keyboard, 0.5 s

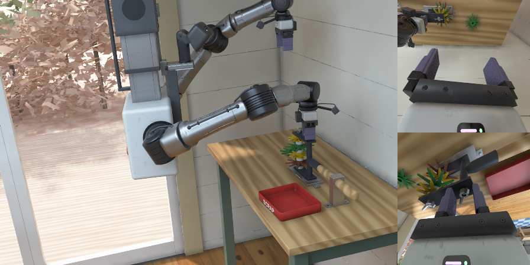R 361 672 1769, 0 100 0, -1 0 -100, 36. L 315 360 1980, 0 100 0, -7 0 100, 94. Base. Camera 868, -3 33 94, 100 10 0

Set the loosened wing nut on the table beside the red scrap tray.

R> x36
